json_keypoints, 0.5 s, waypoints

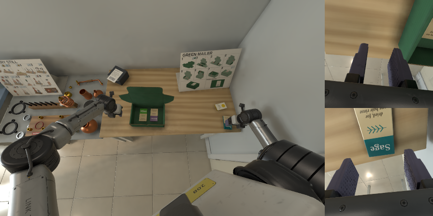R 124 -540 858, 0 0 -100, -58 -81 0, 72. L 570 91 918, 0 0 -100, -55 -83 0, 34. Base. Head -31 69. Camera 208 -29 1654, 31 -19 -93, -52 -85 0
{"right": {"points": [123.5, -540.6, 978.2, 150.9, -502.9, 858.3, 96.8, -577.9, 858.0]}, "left": {"points": [570.8, 91.0, 1038.4, 555.4, 68.5, 918.5, 585.0, 113.2, 918.3]}, "base": [0.0, 0.0, 0.000], "head": [-0.548, 1.201]}

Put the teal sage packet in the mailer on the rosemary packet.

{"right": {"points": [142.6, -554.6, 914.2, 172.7, -514.0, 794.4, 113.2, -595.0, 794.1]}, "left": {"points": [571.0, 91.2, 1038.5, 555.6, 68.8, 918.6, 585.2, 113.5, 918.4]}, "base": [0.0, -0.1, 0.000]}
